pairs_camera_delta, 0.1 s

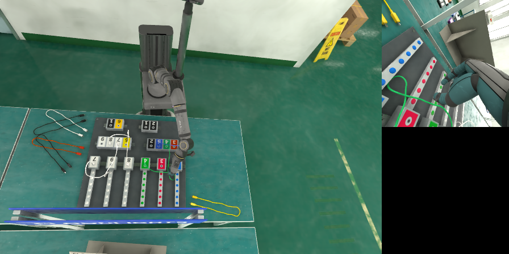R -121 253 1245, -47 35 81, -20 85 -48, 12, tips 13 22 104, 13 57 105, 6 36 62. Base. Camera 1366, 15 -46 -88

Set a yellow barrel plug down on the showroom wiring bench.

position x=+1 y=+0 z=+0 grip=-1 thumb thumb_x=+0 thumb_y=+1 thumb_z=+0 index index_x=+0 index_y=+0 index_z=+0 middle middle_x=+0 middle_y=+0 middle_z=-1 | base forward=+44 left=+38 turn_left=+0.0
